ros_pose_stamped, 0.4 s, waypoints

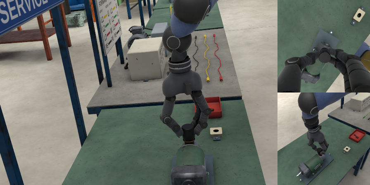R 811 42 146, 0 0 -100, -91 -41 0, 24, tips 0 -23 176, 15 22 177, -15 25 178. Base. Camera 732 1033 667, 19 -91 -37, -98 -14 -14
pose: {position: {x: 0.8109, y: 0.0421, z: 0.1455}, orientation: {x: 0.840, y: -0.542, z: -0.002, w: 0.001}}
gripper: {position: 0.0243}
thumb: {thumb_x: 0.0000, thumb_y: -0.0234, thumb_z: 0.1759}
index: {index_x: 0.0152, index_y: 0.0221, index_z: 0.1773}
middle: {middle_x: -0.0152, middle_y: 0.0247, middle_z: 0.1779}
base: {forward: 0.0000, left: 0.0000, turn_left: 0.000}

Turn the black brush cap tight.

pose: {position: {x: 0.8111, y: 0.0423, z: 0.1461}, orientation: {x: 0.561, y: -0.828, z: 0.000, w: 0.002}}
gripper: {position: 0.0095}
thumb: {thumb_x: 0.0000, thumb_y: -0.0007, thumb_z: 0.1665}
index: {index_x: 0.0152, index_y: 0.0044, index_z: 0.1708}
middle: {middle_x: -0.0152, middle_y: 0.0032, middle_z: 0.1699}
base: {forward: 0.0001, left: 0.0001, turn_left: 0.000}
